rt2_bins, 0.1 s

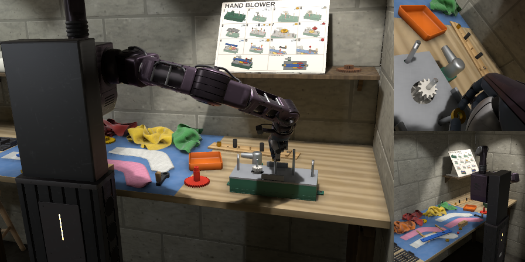R 164 -587 100, -4 -4 -100, 96 29 -5, 7, tips 15 25 90, 15 52 92, 5 37 53, -9 36 47, -18 35 42. Base. Camera -1067 -665 579, 92 25 -29, 25 -97 -4

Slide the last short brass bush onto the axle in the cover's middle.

0 128 128 127 128 128 128 255 128 128 128 128 128 128 128 128 128 128 128 128 128 128 128 128 128 128
